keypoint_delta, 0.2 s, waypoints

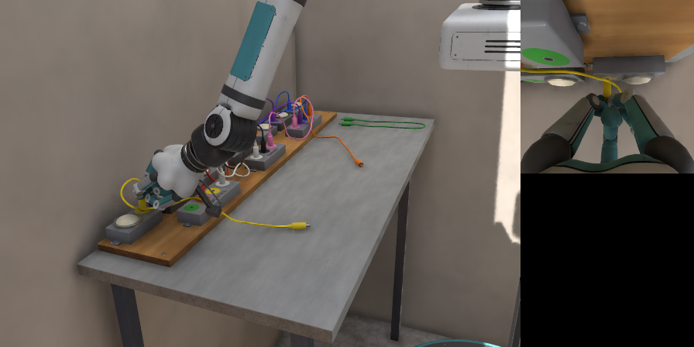R -242 398 874, -72 61 34, -70 -65 -29, 20, tips 0 21 113, -6 6 129, 2 11 145, 15 -16 86, -12 1 146. Base. Camera 473, -2 38 92, 100 5 0

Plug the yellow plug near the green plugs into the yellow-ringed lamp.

R494503503506505494510513498t500505491i490499490m494490493r497499507l511503494
